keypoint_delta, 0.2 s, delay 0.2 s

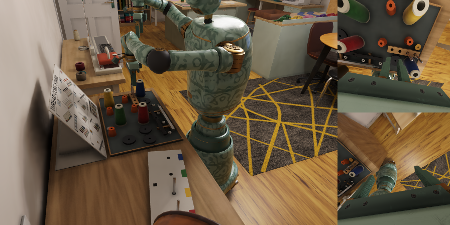R -175 372 1473, 0 100 0, 8 0 100, 110. L -175 522 1090, 0 100 -1, -32 1 95, 19. Base. Camera 666, 0 54 84, 100 -1 0

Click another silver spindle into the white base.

R500500501500500499500500499 L481514556497500503498501504 B500500500
